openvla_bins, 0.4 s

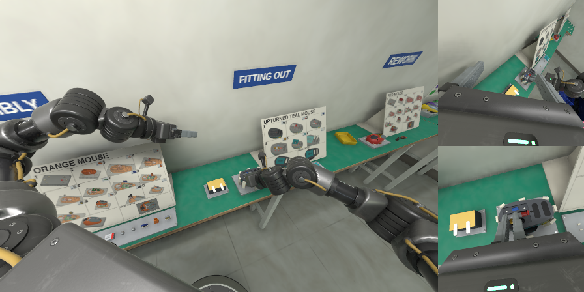R 139 136 681, -23 11 97, 94 -24 26, 10. L -134 -56 549, 61 -1 79, 77 24 -59, 110. Base. Camera 643, 0 -75 -66

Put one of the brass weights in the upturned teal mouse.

129 133 131 128 128 128 0 128 128 128 128 128 128 255 128 128 128
